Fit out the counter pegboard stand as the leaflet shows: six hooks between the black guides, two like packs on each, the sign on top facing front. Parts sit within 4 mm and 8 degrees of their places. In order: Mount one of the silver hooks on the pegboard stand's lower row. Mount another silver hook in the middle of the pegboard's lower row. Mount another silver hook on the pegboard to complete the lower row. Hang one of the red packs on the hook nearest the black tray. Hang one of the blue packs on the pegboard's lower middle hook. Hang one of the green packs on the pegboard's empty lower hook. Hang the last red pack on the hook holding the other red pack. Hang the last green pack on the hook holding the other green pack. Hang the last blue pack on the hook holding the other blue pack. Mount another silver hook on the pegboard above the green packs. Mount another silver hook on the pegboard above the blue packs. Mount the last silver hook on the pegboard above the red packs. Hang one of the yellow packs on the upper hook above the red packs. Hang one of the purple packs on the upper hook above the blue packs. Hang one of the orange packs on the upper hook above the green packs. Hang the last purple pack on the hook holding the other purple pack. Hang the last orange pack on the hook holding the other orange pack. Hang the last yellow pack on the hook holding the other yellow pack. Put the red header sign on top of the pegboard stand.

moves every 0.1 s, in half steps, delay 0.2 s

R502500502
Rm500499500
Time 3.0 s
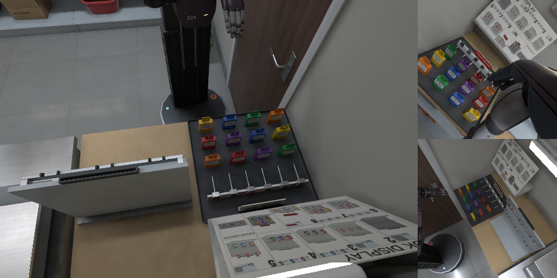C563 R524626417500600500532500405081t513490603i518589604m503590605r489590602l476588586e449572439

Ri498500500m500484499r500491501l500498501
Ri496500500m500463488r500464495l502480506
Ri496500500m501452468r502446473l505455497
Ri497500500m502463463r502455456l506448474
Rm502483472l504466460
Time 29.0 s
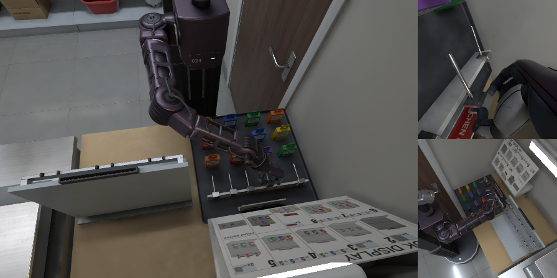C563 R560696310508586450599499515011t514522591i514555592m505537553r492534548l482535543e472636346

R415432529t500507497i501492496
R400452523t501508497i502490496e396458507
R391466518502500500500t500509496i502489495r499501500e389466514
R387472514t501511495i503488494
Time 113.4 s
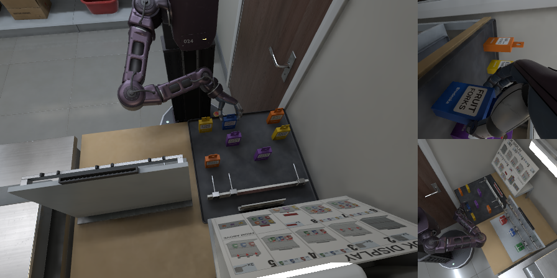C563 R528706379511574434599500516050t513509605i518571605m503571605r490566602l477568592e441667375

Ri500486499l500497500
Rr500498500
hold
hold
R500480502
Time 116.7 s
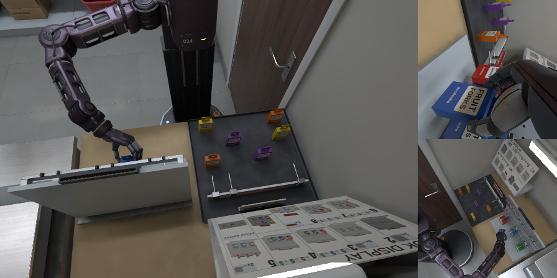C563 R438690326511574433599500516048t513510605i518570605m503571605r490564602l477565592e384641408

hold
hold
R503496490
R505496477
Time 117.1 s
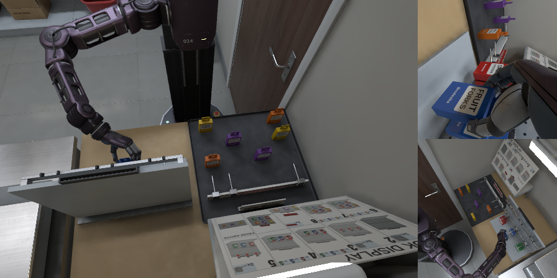C563 R437691325511574433599500516048t513510605i518570605m503571605r490564602l477565592e385642407

R507498467
R509502464
R509504464
R508504471
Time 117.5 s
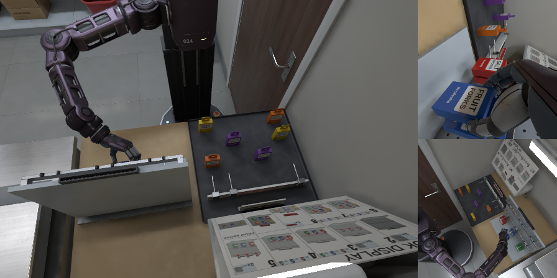C563 R438690320511574434599500516048t513510605i518570605m503571605r490564602l477565592e388642403

R506502483
R503500493
hold
hold
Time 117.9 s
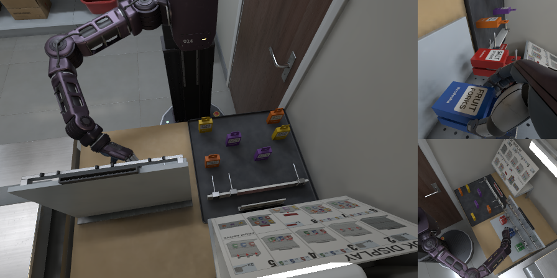C563 R439691315511574434599500516048t513510605i518570605m503571605r490564602l477565592e390643399

Rt500516498i500490499m500494499
R502498502t500505500i500497500m500498500
Rt500499500i500501500m500501500r500501500l500501500
Rt500497500i500503500m500503500r500504500l500504500
Rt500496500i500505500m500505500r500506500l500505500
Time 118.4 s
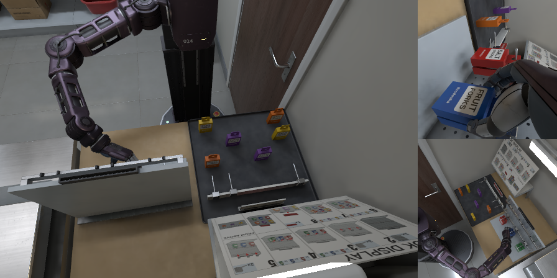C563 R439691315511574433599500516051t513508605i518571605m503571605r490564602l477565592e390643399

Rt500493500i500507500m500507500r500512500l500511499
Rt500495500i500504500m500503500
Ri500501500
Rl500502499
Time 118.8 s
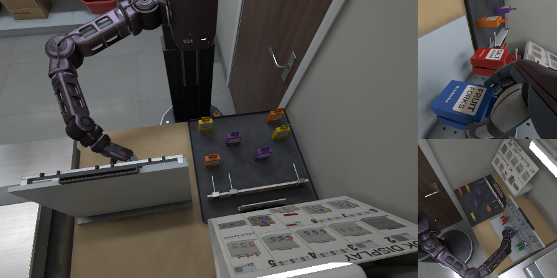C563 R439691315511574433599500516063t513502605i518578605m503578605r490575602l477576591e390643399

hold
hold
R499488518l500499501
R495476537
R492462556500498500500t500501500
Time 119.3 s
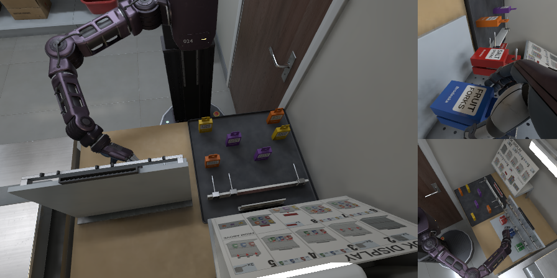C563 R439691315511574433599500516063t513501605i518577605m503577605r490577602l477578590e390643400

R495458563l500501500
R512464569
R534476570500500500500
R561494572
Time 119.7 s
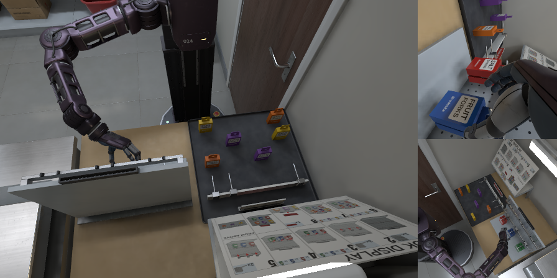C563 R437685324511574433599500516063t513502605i518577605m503577605r490577602l477577591e385641407

R581508573
R591514572
R586514566
R570512552e504496487
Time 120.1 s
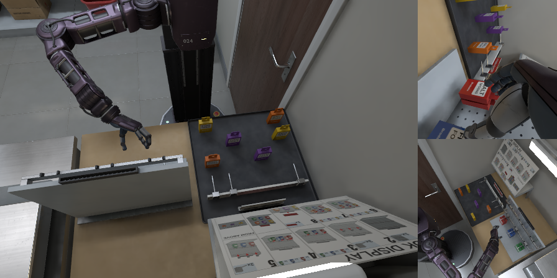C563 R447683338510574433599501516062t513502605i518577605m503577605r490577602l477578591e381640413

R550508537500500498500
R527502520
hold
hold
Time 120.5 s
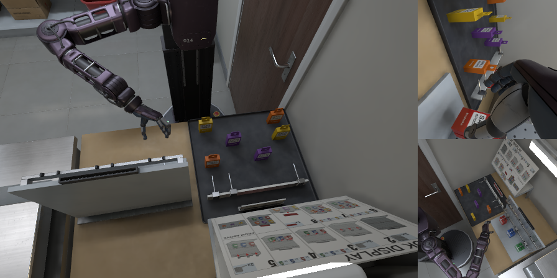C563 R462686349511573433599500516062t513502605i518577605m503577605r490577602l477578591e383639411

hold
hold
Rt500498500i499502500m500495499r500499500
Rt500495500i498506500m500481492r500487498l500494502
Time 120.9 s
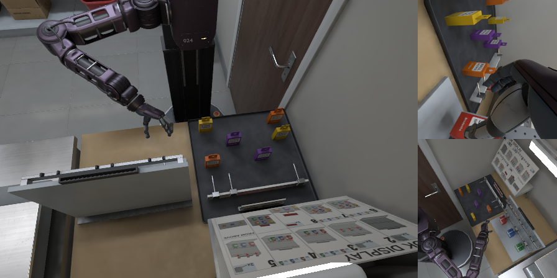C563 R462686349511573433599500516062t513502605i518577605m503577605r490577602l477578591e383640411

Rt500491499i496510499m501464475r501464483l503472499
Rt500490499i496509499m502466462r501460466l506456482
Rt500492499i497506499r501472457l505462462
Rl502482462
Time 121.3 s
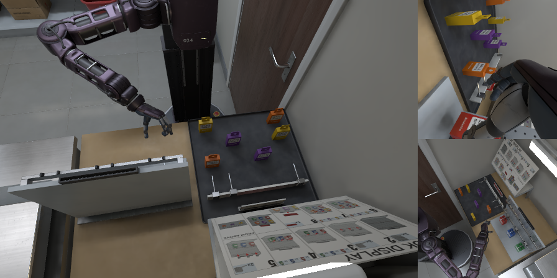C563 R462686349511573433599500516059t513496604i515585605m504549590r491552594l479560593e383640411

R502500502m501498494r500498487
Rm500500496r501500496l500501492
hold
R502496502
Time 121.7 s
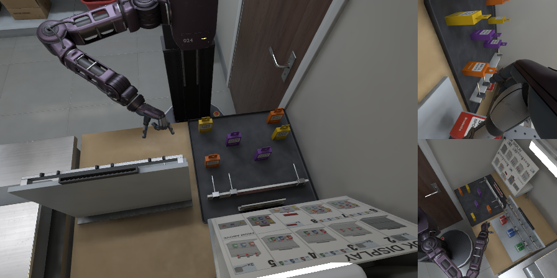C563 R462686349511573433599500516060t513490603i513589604m505536564r491534556l482532552e383640411

R502484502l500501499e500482500
R502466502e500464500
R502452500e500450500
R502444502l500501499e500446502
R502434502e498444502
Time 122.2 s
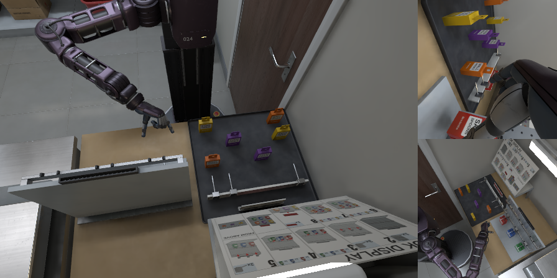C563 R462681349511573433599500516061t513490603i513589604m505537563r492534555l482532551e383634411

R502440502e498448502
R502452502e500454500
R502458502e500458500
R504458499e500460500
